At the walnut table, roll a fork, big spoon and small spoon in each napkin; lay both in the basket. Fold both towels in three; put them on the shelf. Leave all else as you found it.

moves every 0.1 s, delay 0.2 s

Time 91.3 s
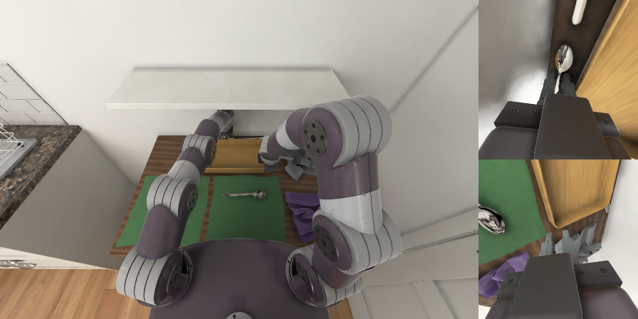C552 R529653363515591540502459591018e532546299 L474672424486593535500535406017e466601339 E500552

hold
hold
L499500497500500500495
L499501497
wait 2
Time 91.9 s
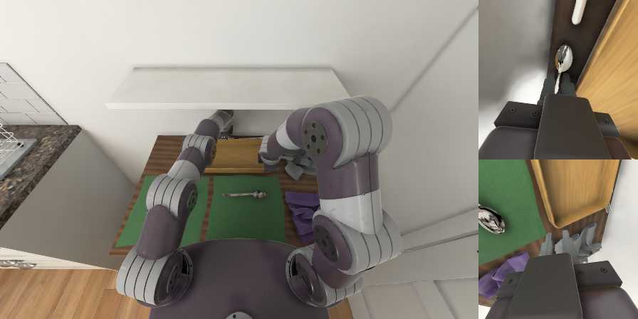C552 R529653363515591540502459591018e532546299 L473672424486593535500535406016e466601339 E500552

L500501498500500500496
hold
L500500499500500500497
hold
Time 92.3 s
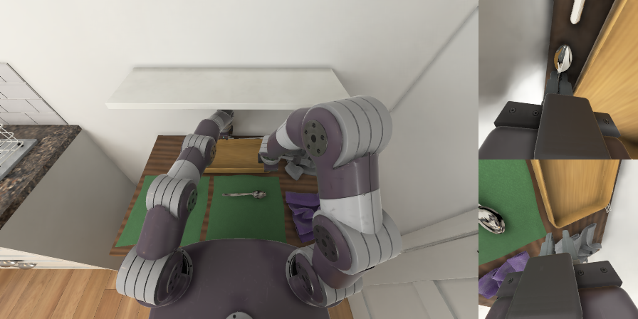C552 R529653363515591540502459591018e532546299 L473673424486593535500535406007e466601339 E500552

hold
L500499500501500500500
L500498500503500500500
L500496501506500500505
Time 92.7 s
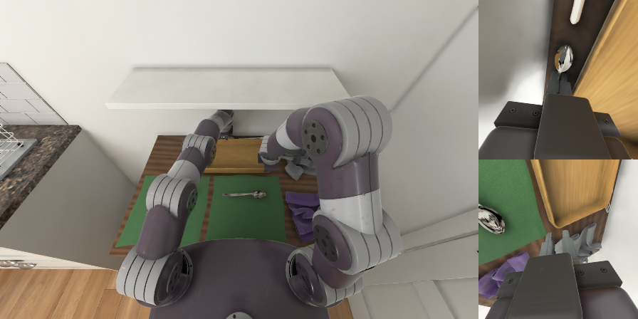C552 R529653363515591540502459591018e532546299 L473673424486593535500535406005e466601339 E500552

L500494501508501500500
L500493501509501500500
L500493502510500500500
L500494502511500500500
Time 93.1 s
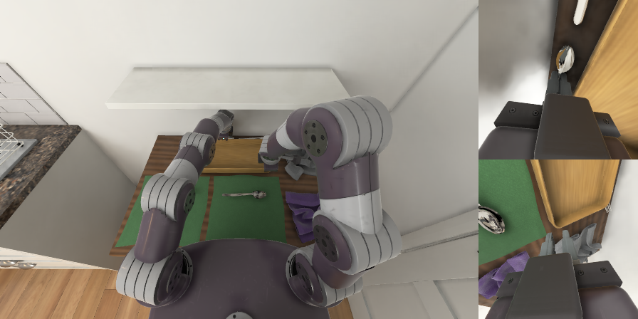C552 R529653363515591540502460591018e532546299 L473672425486589543499544410005e466597337 E500552

L500494501511500500500
L500493500511500500500
L500492500511500500500
L500491498511500500500
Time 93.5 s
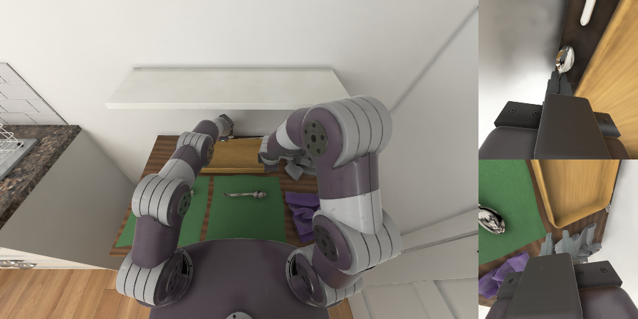C552 R529653363515591540502460591018e532546299 L473669426486581557500557418005e466593333 E500552

L500490497511500500500
L500488495510500501500
L500486492510500501500
L499484488509499501500
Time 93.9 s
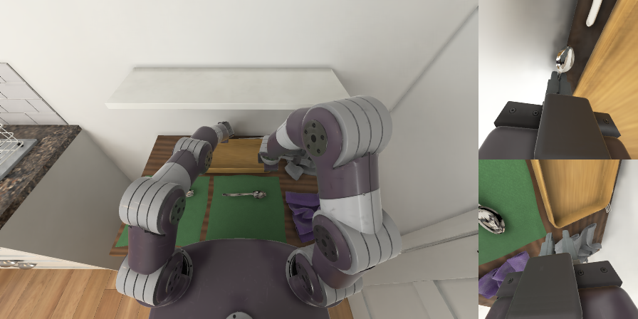C552 R529653363515591540502460591018e532546299 L473666425486571570499570429005e465593326 E500552

L498485482506499501500
L495487474
L492489466499498501500
L489491461496498501500
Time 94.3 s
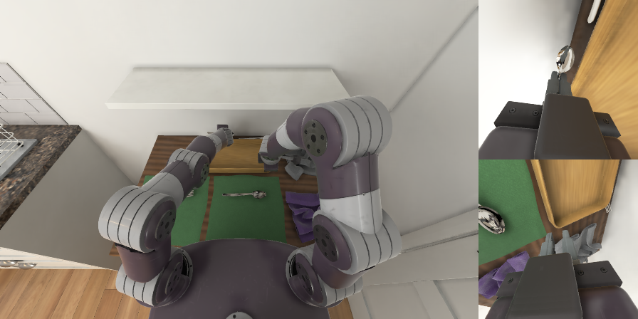C552 R529653363515591540502460591018e532546299 L473659419485562577499578437005e464593316 E500552

Re500500500 L487493459494499501500e493470478
Re500500499 L484495461491499501500e494465485
Re500501499 L482496463490498502500e494466488
L479498463489498502500
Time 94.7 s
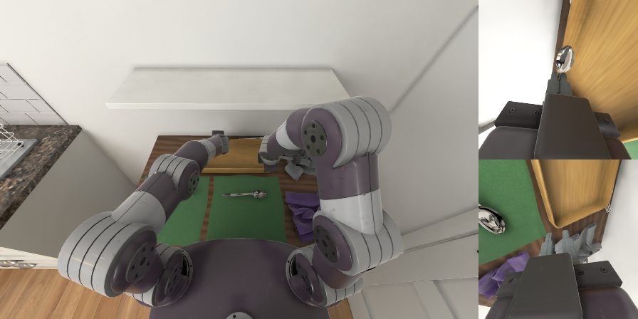C552 R529653363515591540502460591018e532546299 L468656403484566574499574433005e461584305 E500552

L478498464488498502500
L477497465488498502500
L477497465488498502500
L478497464488498502500
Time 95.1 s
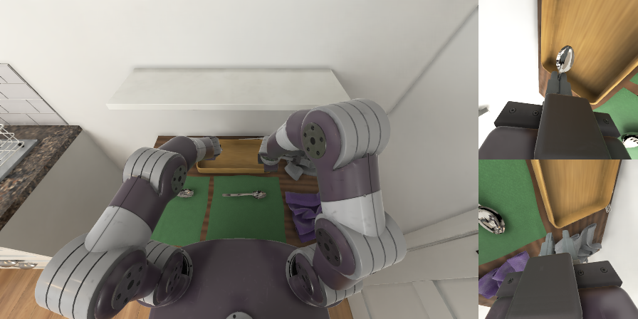C552 R529654363515591540502460591018e533547299 L460655388480576562498563423005e458571299 E500552

L478498464488498502500
L477499464488498502500
L476501464489498502500
L476504463490499503500
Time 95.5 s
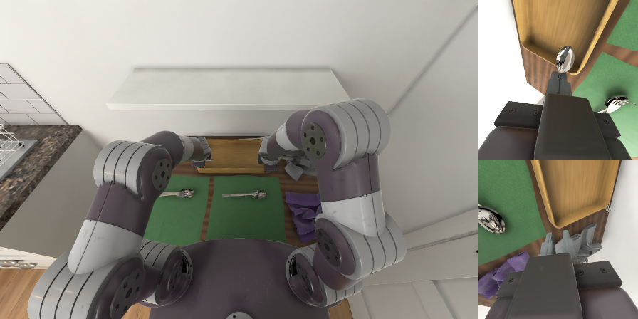C552 R529654363515591540502460591018e533547299 L450654373477584549499550413005e454561294 E500552

L476508462490499503500
L475510462490498503500
L475511462490498504500
L477511464491498504500
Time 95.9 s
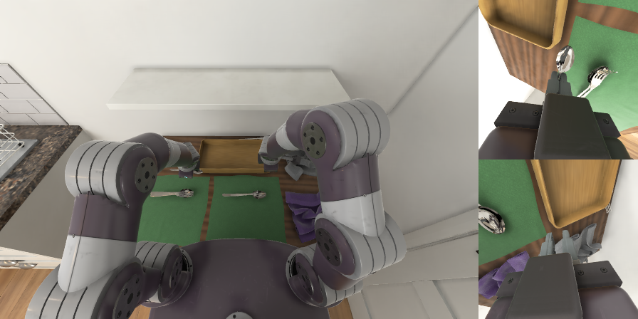C552 R529654363515591540502460591018e533547299 L439657358473589536498537407005e451556289 E500552

L481509469492499503500
L486506477494499502500
L490504484496499501500
L495502491
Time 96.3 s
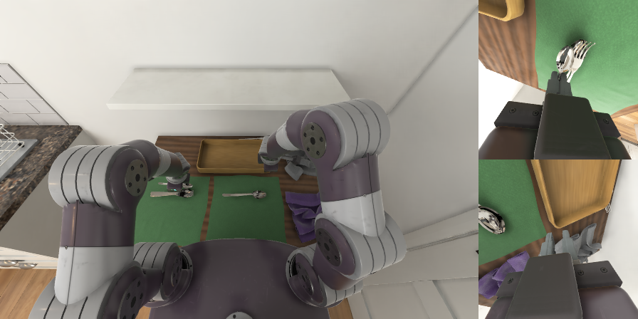C552 R529654363515591540502459591018e533547299 L430661345469592525499526404005e449555287 E500552

hold
hold
hold
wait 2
Le500499503
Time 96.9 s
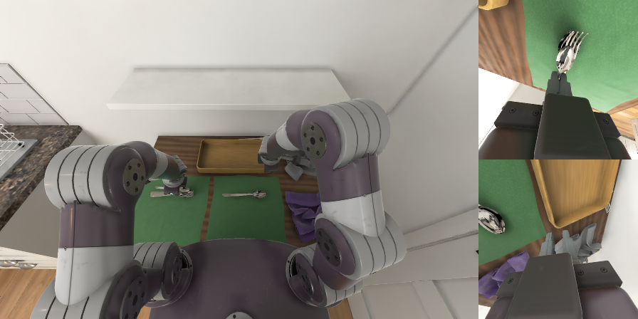C552 R529654363515591540502459591018e533547299 L428662342468592523499524403005e448555286 E500552

L500500499
L500502498e500499504
L500503498e500500505
Re500500499 L500503499e500500506
L500504499e500502504
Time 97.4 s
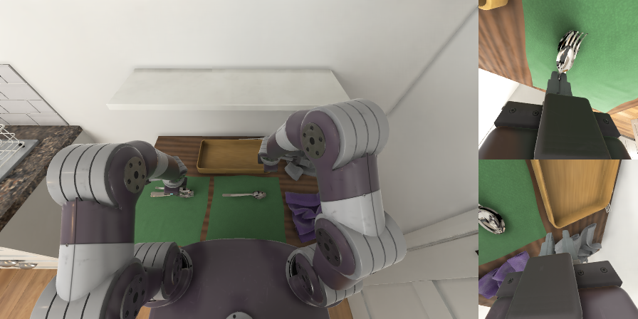C552 R529654363515591540502459591018e533547300 L428664342468592523499524403005e448555288 E500552

L500503499e500502503
L500503498e500502504
L500504498e500502504
L500504498e500502504
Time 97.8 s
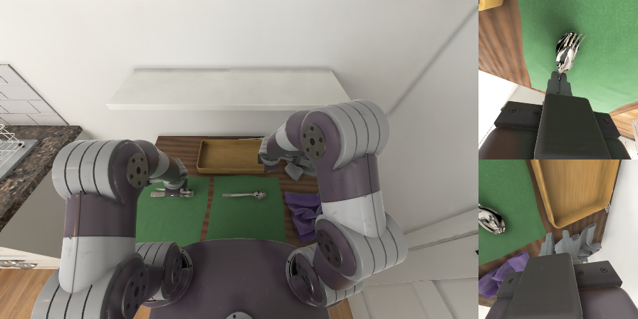C552 R529654363515591540502459591018e533547299 L428665341468592523499524403005e448555289 E500552

L500504499e500502504
L501504499e500502504
L501503498e500502504
L500502498e500501503
